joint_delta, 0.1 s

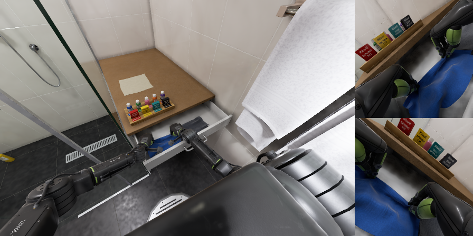R joints 4 14 -14 84 10 -34 9, 516 -195 720, 24 8 -97, 96 10 25, 0, tips 15 40 125, 22 51 126, 5 50 125, -13 47 122, -28 49 109. L joints 50 13 -100 70 -7 -38 93, 514 -44 721, 21 -17 -96, -90 34 -25, 0, tips 13 -49 124, 21 -50 126, 1 -49 127, -12 -47 122, -27 -49 109. Torso joints 474. Base. Head -25 50. Camera 93 -34 1438, 58 -27 -77, -42 -91 0

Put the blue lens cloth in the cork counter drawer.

R501499500495500508499500t504534482i496479490m500491495l500501500 L498498502494496504502500t507468483i497521490m504512493r500500500l500500500 B500500500 E499500
